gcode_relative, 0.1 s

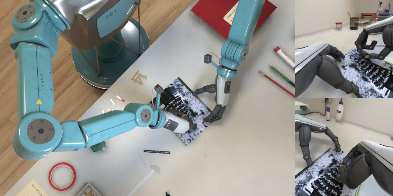R 570 -109 768, -2 50 -87, 100 7 2, 2, tips 18 34 106, 18 57 108, 6 44 67. L 593 -39 758, -24 -61 -76, -89 45 -8, 85, tips 15 3 124, 21 -97 125, 4 -97 125. Camera 567 -278 1680, -14 14 -98, 73 68 -1

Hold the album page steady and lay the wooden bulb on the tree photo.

T1 G91 G1 X-3.2 Y3.1 Z-4.8 A-0.1 B-0.1 C1.4 S0.3
T2 G91 G1 X0.0 Y0.0 Z0.0 A0.0 B0.0 C0.0 S85.2
